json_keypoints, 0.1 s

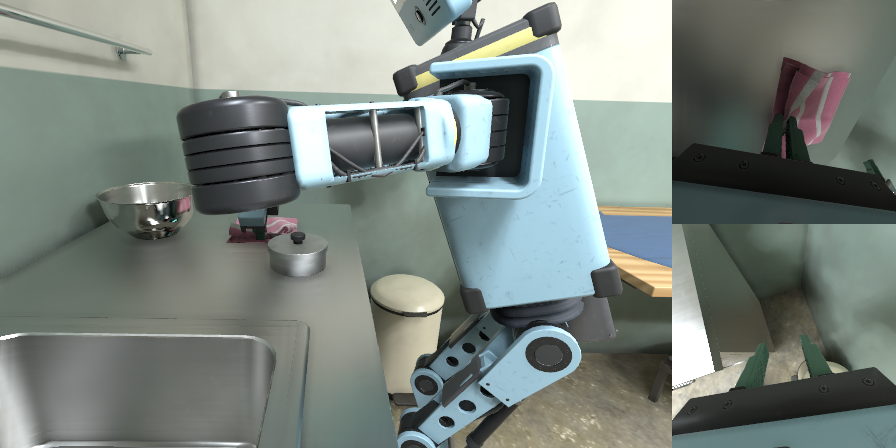R 431 -362 990, 54 9 -84, 25 -97 5, 45. L 453 173 935, 22 -51 -83, 33 -76 56, 7. Base. Camera 39 806 1205, 34 -89 -32, -93 -36 3
{"right": {"points": [366.7, -373.0, 1090.8, 422.8, -330.1, 988.4, 439.1, -393.2, 991.7]}, "left": {"points": [425.7, 234.5, 1034.3, 457.0, 162.7, 942.3, 448.1, 183.2, 927.3]}, "base": [0.0, 0.0, 0.000]}

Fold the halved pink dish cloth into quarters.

{"left": {"points": [421.4, 243.9, 1028.4, 455.0, 167.4, 941.6, 448.7, 181.9, 928.8]}, "base": [0.0, 0.1, 0.000]}
